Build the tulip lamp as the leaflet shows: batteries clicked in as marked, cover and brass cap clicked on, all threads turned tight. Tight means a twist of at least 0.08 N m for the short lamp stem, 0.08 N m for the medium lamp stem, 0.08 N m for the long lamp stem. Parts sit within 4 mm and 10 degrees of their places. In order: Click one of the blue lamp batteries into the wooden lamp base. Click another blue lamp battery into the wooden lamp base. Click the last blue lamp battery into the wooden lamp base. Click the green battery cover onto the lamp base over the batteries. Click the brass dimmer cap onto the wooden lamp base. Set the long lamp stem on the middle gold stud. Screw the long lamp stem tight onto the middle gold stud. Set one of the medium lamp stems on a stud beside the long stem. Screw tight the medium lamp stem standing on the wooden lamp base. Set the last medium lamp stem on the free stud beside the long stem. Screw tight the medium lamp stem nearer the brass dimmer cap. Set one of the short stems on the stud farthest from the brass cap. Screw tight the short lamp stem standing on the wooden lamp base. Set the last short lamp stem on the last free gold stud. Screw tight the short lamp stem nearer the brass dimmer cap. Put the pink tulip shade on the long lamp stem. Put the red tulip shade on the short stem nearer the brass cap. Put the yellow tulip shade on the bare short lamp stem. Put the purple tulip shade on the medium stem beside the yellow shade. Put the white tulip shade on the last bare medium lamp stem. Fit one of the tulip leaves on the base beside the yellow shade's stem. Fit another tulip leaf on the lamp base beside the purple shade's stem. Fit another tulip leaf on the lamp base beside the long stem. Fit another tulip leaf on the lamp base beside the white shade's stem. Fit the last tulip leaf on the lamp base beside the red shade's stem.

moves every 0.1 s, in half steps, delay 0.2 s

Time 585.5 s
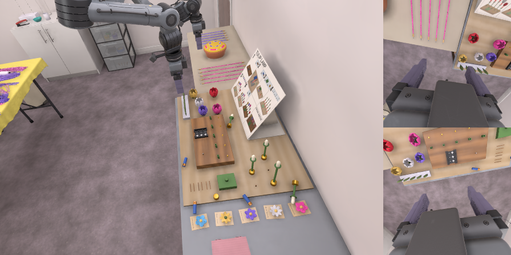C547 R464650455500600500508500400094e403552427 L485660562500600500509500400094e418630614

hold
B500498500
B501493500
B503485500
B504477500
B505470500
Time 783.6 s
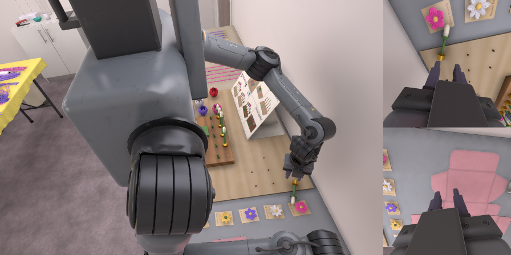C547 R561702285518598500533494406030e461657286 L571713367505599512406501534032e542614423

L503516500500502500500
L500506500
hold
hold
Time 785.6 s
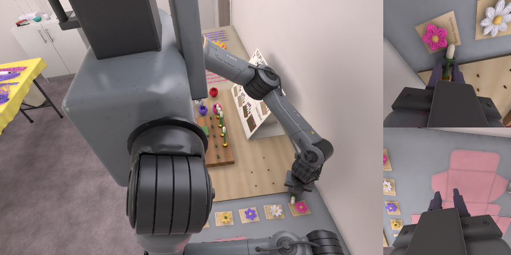C547 R561702285518598500533494406030e461657286 L573731362505599514407500537019e539622407

hold
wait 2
L500480500
L500460500
L502458501
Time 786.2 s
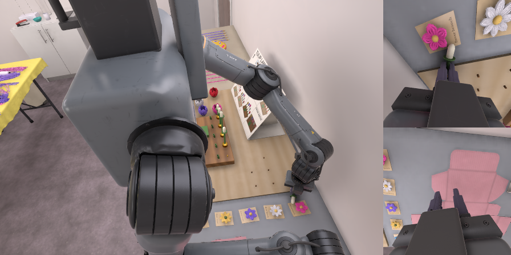C547 R561702285518598500533494406030e461657286 L573730362505599514407500537007e539622407

L500468500
L500482500
hold
L500500500
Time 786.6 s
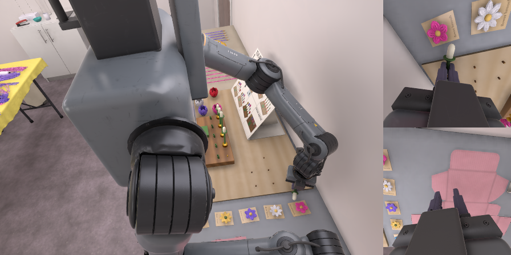C547 R561702285518598500533494406030e461657286 L573722362506599513407500537007e541618411

hold
R500498500 L500498500
R500490500e500488500 L500490500e501486498
R500474500e500472500 L500474500e501470498
R500460500e500462500 L501460498e500460500
R500452500e500460500 L500452500e502456504
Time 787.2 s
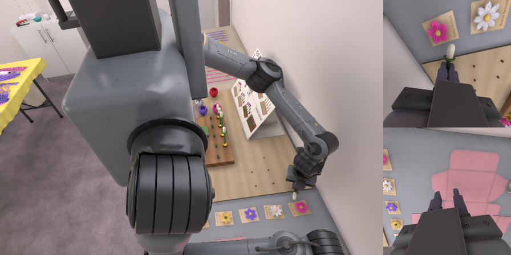C547 R561700285518598500533494406030e461655286 L573720363505599514407500536007e541615411

R500452500e500460500 L500452500e502456504
R500458500e500460500 L500456500e502458501
R500460500e500460500 L500460500e500460500
R500468500e500460500 L500468500e498464496
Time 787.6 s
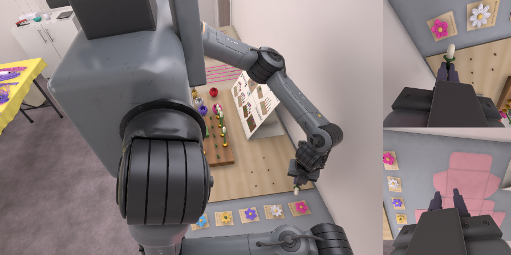C547 R561690285518598500533494406030e461646286 L573710362505599514407500537007e542605412

R500484500e499470502 L500482500e496476495
R500496500
hold
L500500500
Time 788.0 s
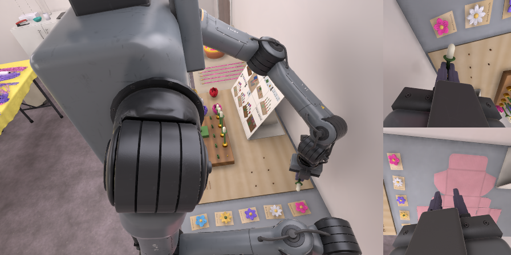C547 R561685285518598500533494406030e461639286 L573704362505599514407500536007e541600411

hold
hold
B498504500
R500500500 B492511500
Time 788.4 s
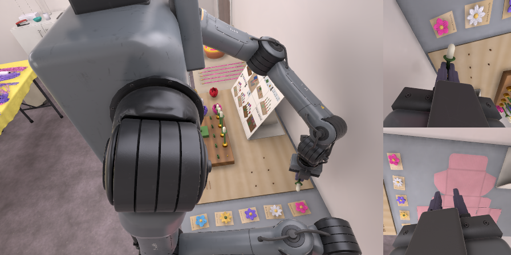C547 R561685285518598500533494406030e461640286 L573704362505599514407500537007e541600411

B486521500
B480531500
B474539500
B469545500
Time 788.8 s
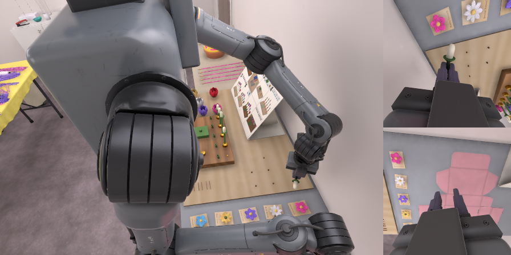C547 R556684291518598500533494406030e455640294 L568704368505599514407500537007e535600419

B467549500
B466551500
B465552500
B466550500
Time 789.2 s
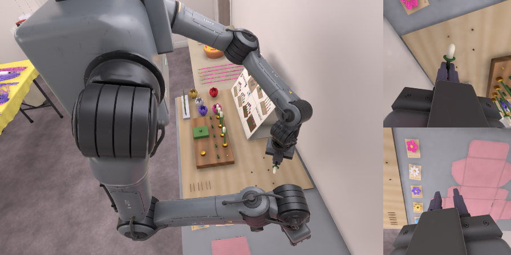C547 R543685308518598500533494406030e443640309 L554704385505599514407500537007e523600433

B468547500
B472542500
B476535500
B482526500
